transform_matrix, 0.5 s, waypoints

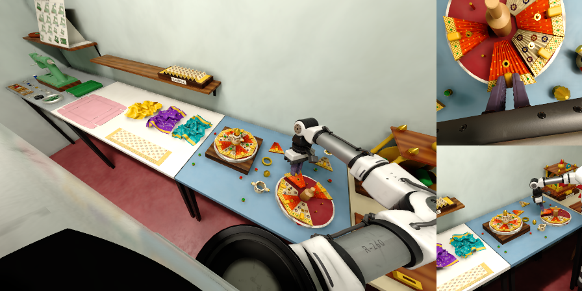R 719 -109 872, -22 -22 -95, -70 71 0, 13. Base. Camera 239 36 1449, 59 31 -74, 47 -88 0
matrix: -0.676 -0.704 -0.216 0.719 -0.670 0.710 -0.217 -0.109 0.307 -0.002 -0.952 0.872; gripper: 0.013
base: 0.000 0.000 0.000

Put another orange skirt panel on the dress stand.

matrix: -0.681 -0.698 -0.222 0.715 -0.664 0.716 -0.214 -0.111 0.308 0.002 -0.951 0.868; gripper: 0.000
